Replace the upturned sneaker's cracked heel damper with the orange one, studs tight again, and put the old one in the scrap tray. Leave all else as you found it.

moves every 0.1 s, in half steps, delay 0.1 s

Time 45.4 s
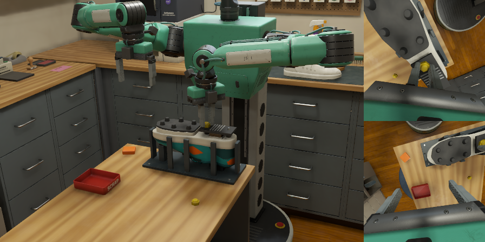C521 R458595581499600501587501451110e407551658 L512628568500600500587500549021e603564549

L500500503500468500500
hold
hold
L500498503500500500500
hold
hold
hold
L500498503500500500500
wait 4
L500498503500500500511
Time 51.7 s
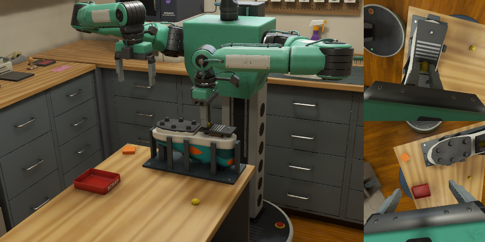C521 R458595581499600501587501451110e407551658 L512628568500600500469500405021e603572548

L503498500500380503500
L501498501501380501500
L501498501501380501500e499490501
L501498501500382503500
L501498501500382503500
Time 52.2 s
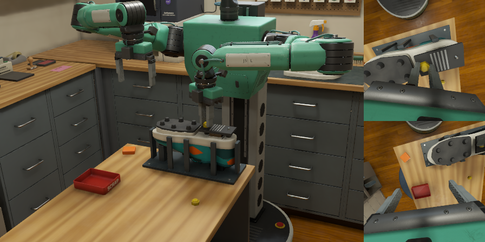C521 R458595581499600501587501451110e407551658 L512628568500600500570500429021e603569548

L501498501500382503500e500488503
L501498501500380503500
L501498501500380503500e499484504
L501498501500380503500
L501498501500386503500
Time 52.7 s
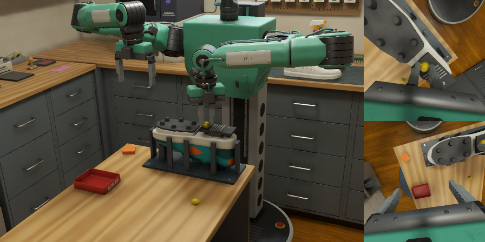C521 R458595581499600501587501451110e407551658 L512628568500600500596500529021e603565549

L500498503499424501500
L500498503499470501500
hold
L501498501500500500500
hold
